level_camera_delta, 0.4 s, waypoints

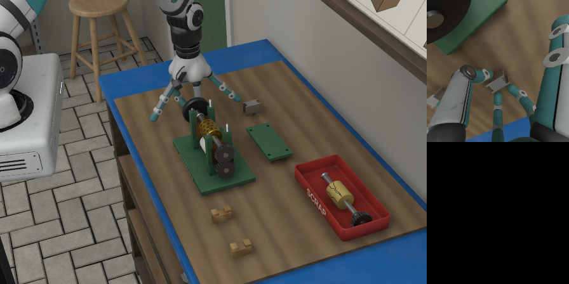R -108 943 1487, 0 100 0, -34 0 94, 41, tips 0 -28 147, 113 -36 129, 17 23 147, -17 23 147, -109 -35 132. Base. Camera 986, -3 58 81, 100 6 0

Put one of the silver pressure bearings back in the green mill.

R500506500500500500498t500502500i500500500m499498500r501499500l495499495 B500500500
